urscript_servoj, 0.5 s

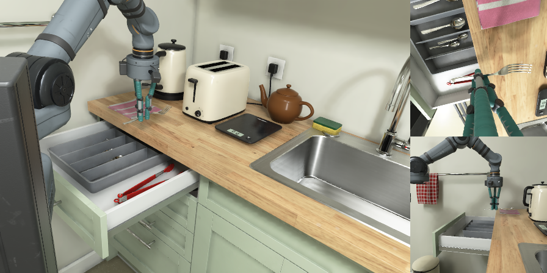R joints 32 2 46 80 -17 63 -111, 563 -330 971, 1 0 -100, 87 -50 1, 15. Torso joints 822. Base. Camera -445 -181 1407, 84 -31 -44, -31 -95 9
servoj([0.5554, 0.0351, 0.8030, 1.3920, -0.2914, 1.0931, -1.9353])
rq_move(226)
set_torso([0.822])
set_base([0.000, 0.000, 0.0000])

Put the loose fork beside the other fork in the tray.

servoj([0.3829, -0.0076, 0.7271, 1.6028, -0.2473, 0.9464, -1.6399])
rq_move(255)
